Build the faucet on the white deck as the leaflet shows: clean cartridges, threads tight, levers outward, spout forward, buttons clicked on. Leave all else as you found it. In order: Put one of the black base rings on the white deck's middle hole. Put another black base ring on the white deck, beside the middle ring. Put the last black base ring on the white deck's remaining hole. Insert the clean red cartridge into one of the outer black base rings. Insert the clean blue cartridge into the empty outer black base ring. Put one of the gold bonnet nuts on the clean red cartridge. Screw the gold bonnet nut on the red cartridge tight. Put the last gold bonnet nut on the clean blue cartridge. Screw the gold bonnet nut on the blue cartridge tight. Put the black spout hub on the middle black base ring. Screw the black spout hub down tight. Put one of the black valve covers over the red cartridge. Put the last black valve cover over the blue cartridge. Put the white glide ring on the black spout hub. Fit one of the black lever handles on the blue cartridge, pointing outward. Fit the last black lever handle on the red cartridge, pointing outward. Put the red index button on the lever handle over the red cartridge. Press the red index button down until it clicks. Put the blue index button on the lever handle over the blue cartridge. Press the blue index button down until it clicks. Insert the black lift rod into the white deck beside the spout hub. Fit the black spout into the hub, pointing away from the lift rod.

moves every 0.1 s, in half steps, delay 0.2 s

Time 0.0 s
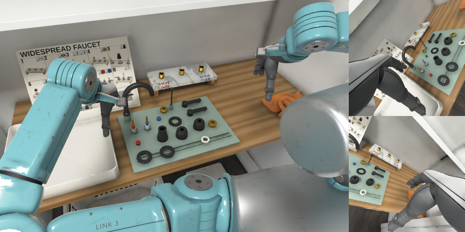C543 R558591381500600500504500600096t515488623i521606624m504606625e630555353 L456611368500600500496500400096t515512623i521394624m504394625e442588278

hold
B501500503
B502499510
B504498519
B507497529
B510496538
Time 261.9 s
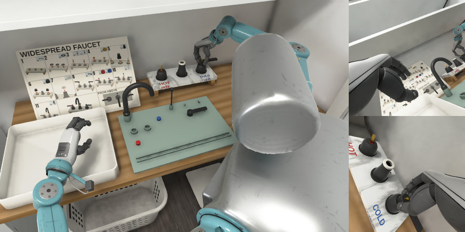C543 R533646503504600502432501573020t516528624i522563625m504563626e609609448 L431639378516551584508584447040t515481624i521425625m504426625e453652263

R500480500t500498500i500502500m500502500
R500462497t500495500i500506500m500507500
R499462496500494500500t500494500i500507501m500508500
R499474490500488500500t500497500i500506500
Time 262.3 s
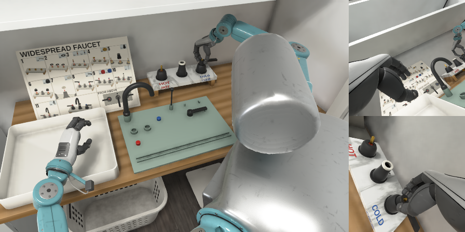C543 R533644503504600502432502573024t516526624i522565625m504565626e609609448 L431639378516552584508584447040t515481624i521425625m504426625e453652263

R496488482500478500500
R495498472500470500500
R493506467500464500500
R491508464500462500500i499500500
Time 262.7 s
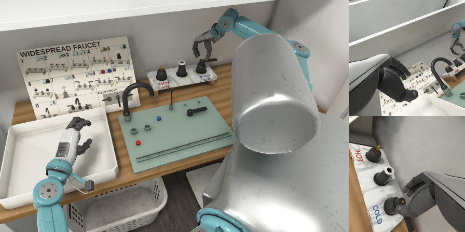C543 R532638500504600502424501564036t515521624i522572625m504573626e609608448 L431639378516551584508584447040t515481624i521425625m504426625e453652263

R491508464499462501500
R494508465497462500500
R494510465497460500500
R492510463500460500500
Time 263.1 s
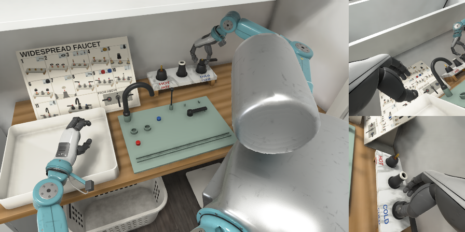C543 R531640492503600503409501541036t516521624i521572625m504573626e612608447 L431639378516551584508584447040t515481624i521425625m504426625e453652263

R491510464500460500500
R492510463499460501500
R491510464497460500500
R491512464497462500500
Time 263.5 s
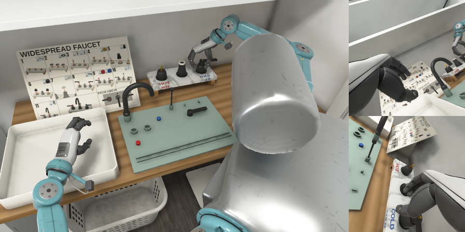C543 R529642485502600504401501513036t516521624i521572625m504573626e612609447 L431639378516551584508584447040t515481624i521425625m504426625e453652263

R491512464499462501500
R494512465500460500500
R494512465499460499500
R492512463499460499500
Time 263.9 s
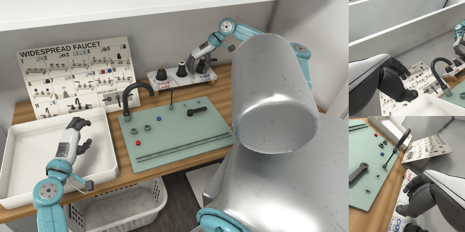C543 R527644477500600503401501484036t516521624i521572625m504573626e611610448 L431639378516551584508584447040t515481624i521425625m504426625e453652263

R491512464497462500500
R492512466499462501500
R492512466500460500500e483500505
R494512465499460499500
